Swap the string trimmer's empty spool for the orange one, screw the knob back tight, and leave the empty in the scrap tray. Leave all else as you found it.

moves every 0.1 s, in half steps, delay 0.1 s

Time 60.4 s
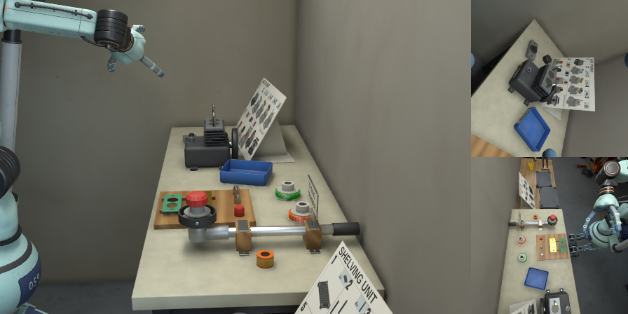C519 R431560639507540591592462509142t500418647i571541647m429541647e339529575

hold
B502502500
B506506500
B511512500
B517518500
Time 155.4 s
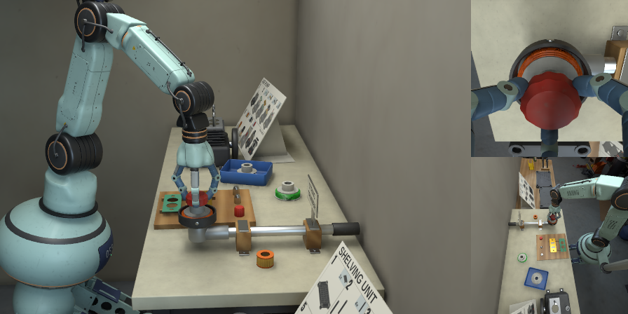C519 R474636565500600500583500444046t500470646i528516645m473515646e413533612

R504498498500610500500
R504498496498610500500
R502500496498610500500
R502500496500608500500i463481477m537479476
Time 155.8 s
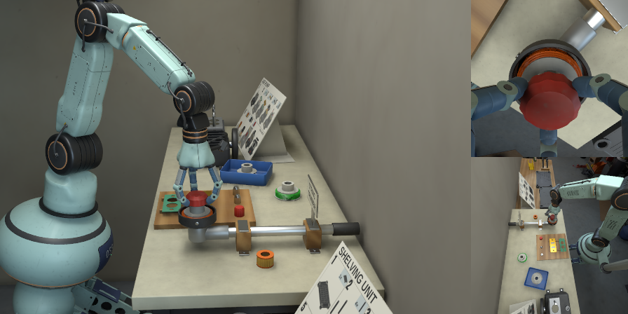C519 R475636565500600500514500401046t500469646i527516645m472514646e413533612

R502498496500608500500
R502498496498608500500
R502500498498610500500
R502500496500610500500
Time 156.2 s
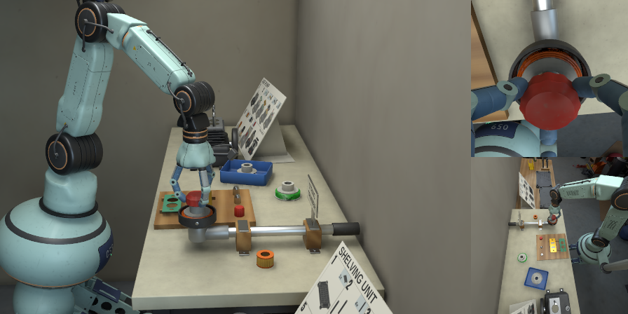C519 R475636565500600500444500417046t500469646i527516645m472514646e413533612

R500498496500608500500
R500498498498610500500
R500500498498610500500
R500500498500600500500
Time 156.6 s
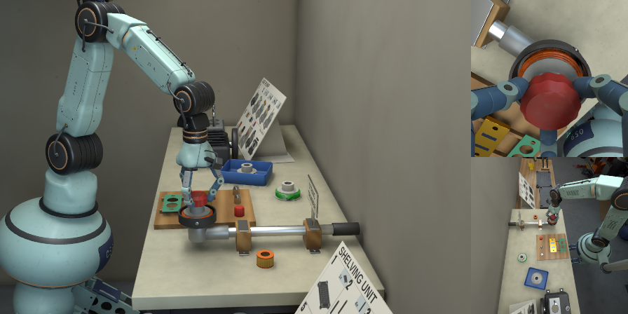C519 R475636565500600500400500496046t500470646i527517645m472515646e413533612

R500498498500564500500
hold
hold
R500498498500500500500
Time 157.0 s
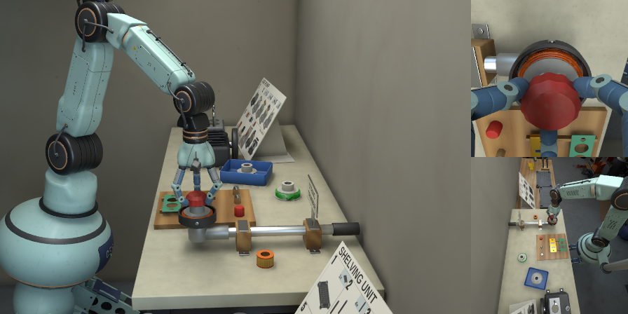C519 R475636565500600500410500543046t500470646i527517645m472515646e413533612

Rt500524490i471483485m530483484
R500498498500498500500t500508497i489494496m511494496
R500498500500494500500t500499500i501500500m499500500
R500500500500488500500t500497500i502501500m498501500
R500500500500478500500t500495500i504502500m497502500
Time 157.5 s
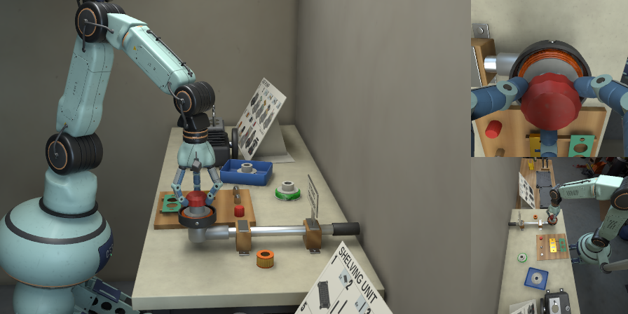C519 R475636565500600500409500542048t500469646i528518646m471516646e413533612

R500500500500444500500t500493500i506502500m496504500
R500500500500410500500m496504500
R500500500500396500500i502500500m498502500
R500500500500392500500t500499501
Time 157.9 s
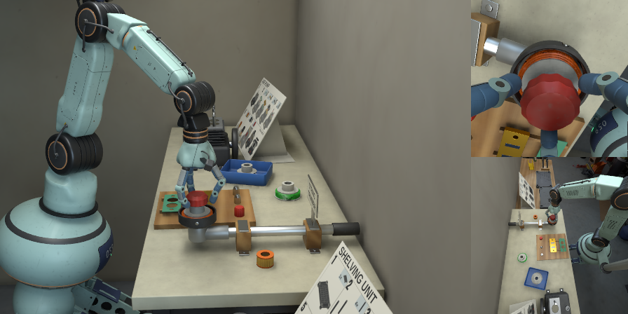C519 R475636565500600500400500502062t500462646i534520646m466519646e413533612

R500500500502392500500i500500501
R500500500502392500500
R500500500500392500500
R498500500500392498500
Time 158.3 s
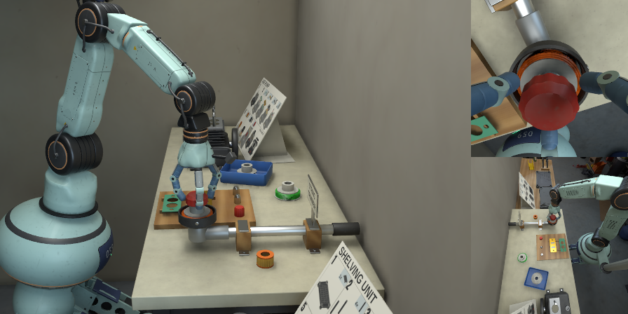C519 R475636565500600500424500436063t500461647i534520646m466520646e413533612

R500500500502394500500
R500500500500392500500
R500500500500390500500
R500500500500394500500
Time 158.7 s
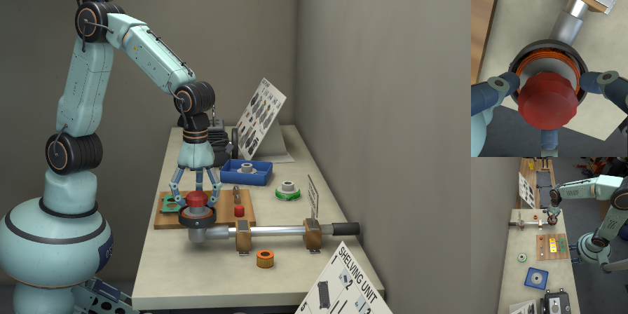C519 R475636565500600500495500400063t500461647i534520647m466520646e413533612

R500500500500394500500
R500500500502392500500
R500500500502392500500
R500500500500394500500
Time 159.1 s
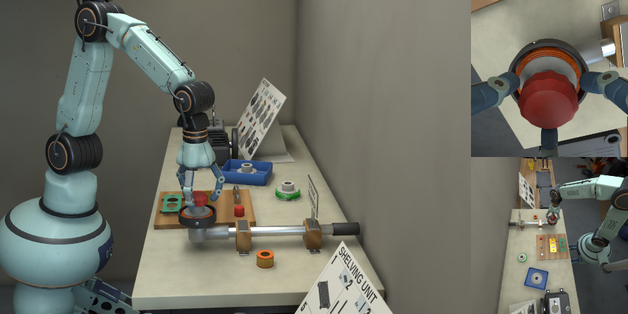C519 R475636565500600500577500437063t500461647i534520647m466520646e413533612

R500500500500392500500
R500500500500392500500
R500500500500392500500
R500500500500392500500
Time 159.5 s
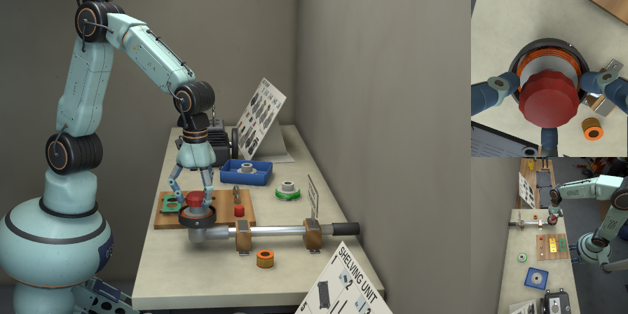C519 R475636565500600500600500503063t500461647i534520647m466520646e413533612

R500500500500392500500
R500500500500394500500
R500500500500394500500
R500500500500394500500
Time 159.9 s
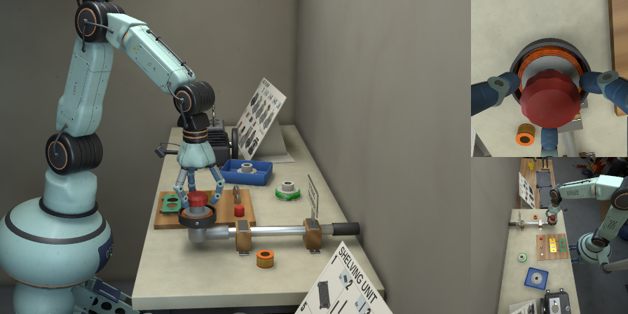C519 R475636565500600500558500582063t500461647i534520647m466520646e413533612

R500500500500394500500
R500500500500392500500t500505500i495497500m504498501
R500500500500392500500
R500500500500400500500t500505500i495497500m504498500
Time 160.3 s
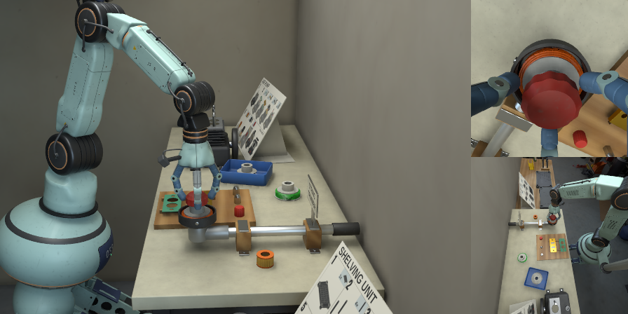C519 R475636565500600500480500598061t500462647i533519647m466519647e413533612

R500500500500438500500t500505500i495497500m505497500
R500500500500478500500t500505500i499499500m505497500
Rt500503500m501500500
Rt500512496i483489494m516491494
